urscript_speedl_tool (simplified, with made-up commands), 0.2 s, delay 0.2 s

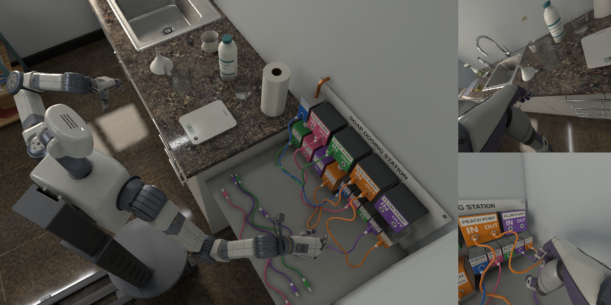R 267 1185 345, 53 67 52, 83 -31 -46, 16, tips 14 25 124, 16 69 126, 6 44 74, -10 40 66, -21 39 60. L -526 1104 903, 0 100 0, -47 0 -89, 96, tips 15 12 123, 21 -106 124, 4 -106 125, -13 -107 122, -28 -104 102. Base. Camera 1375, -4 87 50, 100 4 0

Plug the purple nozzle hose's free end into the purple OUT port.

right: speedl(in_tool([-0.003, -0.211, 0.092, 0.82, 0.08, -0.62]), a=5)
right: rq_move(212)
right: set_thumb([0.000, 0.000, 0.000])
right: set_index([0.000, 0.000, 0.000])
right: set_middle([0.000, 0.000, 0.000])
right: set_ring([0.000, 0.000, 0.000])
right: set_little([0.000, 0.000, 0.000])
left: speedl(in_tool([0.000, 0.000, 0.000, 0.00, 0.00, 0.00]), a=5)
left: rq_move(0)
left: set_thumb([0.000, 0.000, 0.000])
left: set_index([0.000, 0.000, 0.000])
left: set_middle([0.000, 0.000, 0.000])
left: set_ring([0.000, 0.000, 0.000])
left: set_little([0.000, 0.000, 0.000])
set_base([0.000, 0.000, 0.00])
